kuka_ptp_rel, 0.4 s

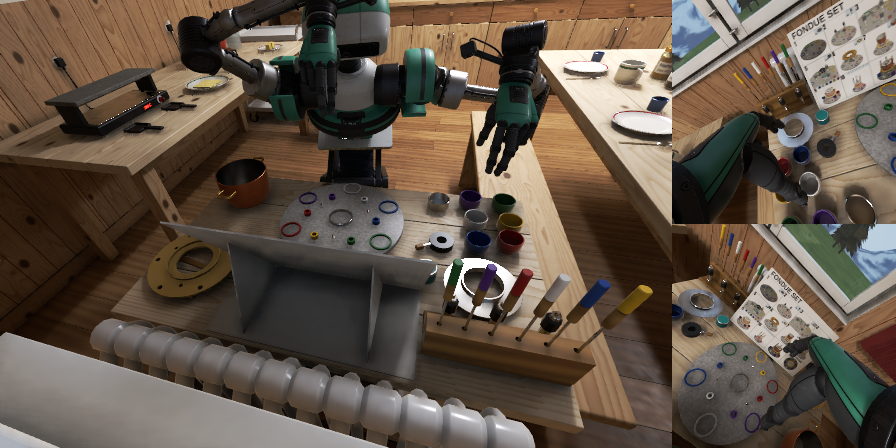R joints 154 31 -79 110 -83 101 -100, 456 -19 1022, 0 0 -100, 100 0 0, 96, tips 15 -12 123, 23 106 124, 6 106 125, -10 40 67, -21 39 60. L joints 70 75 -9 119 84 -92 35, 525 312 921, 1 -16 -99, -100 3 -2, 96, tips 15 12 123, 23 -106 124, 6 -106 125, -10 -40 66, -21 -39 60. Torso joints 57. Base. Camera 1123 77 1261, -73 -12 -67, -10 99 -7

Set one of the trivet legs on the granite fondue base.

R: PTP_REL {A1 0.11, A2 0.00, A3 0.08, A4 0.00, A5 0.07, A6 0.08, A7 0.02}
L: PTP_REL {A1 16.06, A2 -6.91, A3 -21.08, A4 -6.48, A5 -3.11, A6 6.84, A7 1.47}
